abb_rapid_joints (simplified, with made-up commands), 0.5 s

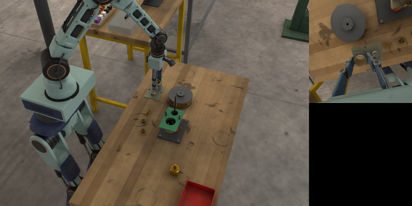R joints -41 33 4 112 -3 36 46, 357 314 92, 0 0 -100, 1 -100 0, 47. Torso joints 437. Base. Camera 788 -823 1185, -26 65 -71, 93 37 0
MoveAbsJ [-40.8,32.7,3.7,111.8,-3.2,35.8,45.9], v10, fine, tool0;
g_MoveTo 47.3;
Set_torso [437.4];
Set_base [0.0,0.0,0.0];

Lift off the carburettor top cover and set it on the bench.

MoveAbsJ [-42.6,39.5,3.1,111.6,-3.6,29.2,47.5], v150, fine, tool0;
g_MoveTo 37.8;
Set_base [0.0,0.1,0.0];
